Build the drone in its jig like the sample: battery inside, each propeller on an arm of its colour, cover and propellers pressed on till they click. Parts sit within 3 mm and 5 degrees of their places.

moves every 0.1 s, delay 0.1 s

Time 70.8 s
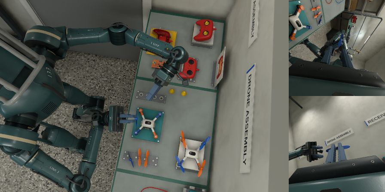C572 R487747306574434485498520402009e429777242 L502743325441537428477407472030e470741398

R493485511500500488500e510495512 L492490489497504508500
R496490507500500492500 L485498486498502504500
R498495504 L484502487498501503500
L485502488499501503500
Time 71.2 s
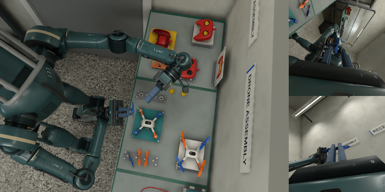C572 R484740311560422485501520402009e433775247 L499739320432524431487403479030e470740390

L491500493
L498500498
hold
hold
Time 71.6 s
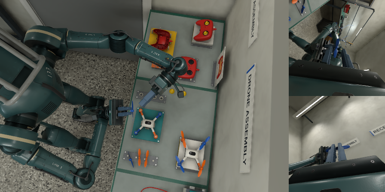C572 R483740311560422485501520402009e433775247 L495739317431522431489403480030e470743392

hold
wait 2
L493502493499499500492
L487503487
L486504486499499500500
